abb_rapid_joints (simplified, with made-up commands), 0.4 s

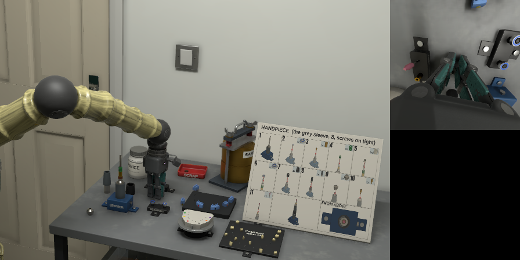R joints 131 28 40 101 -56 -62 83, 754 -148 21, 0 0 -100, -57 -82 1, 11. Torso joints 510. Base. Camera 562 -1902 896, 17 93 -34, 99 -16 5
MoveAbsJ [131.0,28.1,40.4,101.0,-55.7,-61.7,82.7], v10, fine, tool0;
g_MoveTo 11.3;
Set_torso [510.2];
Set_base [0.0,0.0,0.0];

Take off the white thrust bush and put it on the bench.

MoveAbsJ [131.0,28.1,40.4,101.0,-55.7,-61.8,82.6], v10, fine, tool0;
g_MoveTo 23.4;
Set_base [-0.1,0.0,0.0];
